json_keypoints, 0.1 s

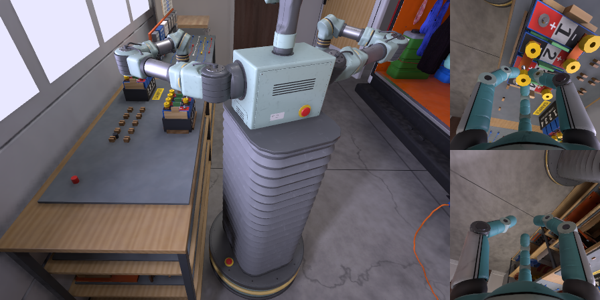R 328 -422 232, 0 0 -100, 33 94 0, 34, tips 0 -25 146, 22 12 147, -22 12 147. L 483 230 184, 0 1 -100, -52 85 0, 20, tips 0 14 146, 16 -9 146, -18 -10 146. Base. Camera -640 439 729, 72 -27 -64, -35 -94 1
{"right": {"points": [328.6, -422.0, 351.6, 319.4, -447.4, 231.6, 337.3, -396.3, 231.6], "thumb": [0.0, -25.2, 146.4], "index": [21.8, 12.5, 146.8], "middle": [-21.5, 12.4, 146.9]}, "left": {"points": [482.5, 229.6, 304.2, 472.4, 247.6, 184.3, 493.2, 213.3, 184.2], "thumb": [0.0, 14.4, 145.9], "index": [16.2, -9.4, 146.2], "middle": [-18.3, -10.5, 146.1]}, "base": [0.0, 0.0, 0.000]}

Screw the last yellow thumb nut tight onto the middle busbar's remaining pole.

{"right": {"points": [328.5, -421.7, 351.7, 319.4, -447.4, 231.7, 337.4, -395.9, 231.7], "thumb": [0.0, -24.9, 146.4], "index": [22.2, 13.1, 146.8], "middle": [-22.2, 12.9, 147.0]}, "left": {"points": [482.4, 230.1, 302.2, 476.1, 241.2, 182.2, 489.4, 219.4, 182.2], "thumb": [0.0, 8.5, 142.8], "index": [5.3, -4.1, 141.2], "middle": [-6.6, -5.1, 141.1]}, "base": [0.1, 0.0, 0.000]}
